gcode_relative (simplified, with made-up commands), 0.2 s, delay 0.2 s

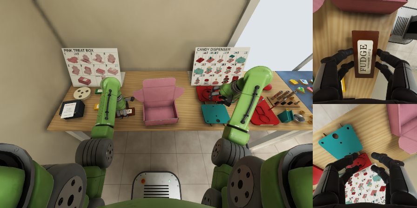R 522 -344 1067, 34 13 -93, 36 90 25, 30, tips 19 -23 147, 18 23 146, -18 23 147, -18 -23 147. L 505 209 938, 1 -5 -100, -99 -13 0, 50, tips 19 33 146, 18 -33 146, -18 -33 147, -18 33 146. Base. Head 0 55. Camera 105 0 1603, 57 0 -82, 0 -100 0

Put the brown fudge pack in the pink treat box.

T1 G91 G1 X0.0 Y0.0 Z0.0 A0.0 B0.0 C0.0 S30.3
T2 G91 G1 X1.2 Y-45.6 Z7.3 A0.2 B0.0 C-0.2 S35.2
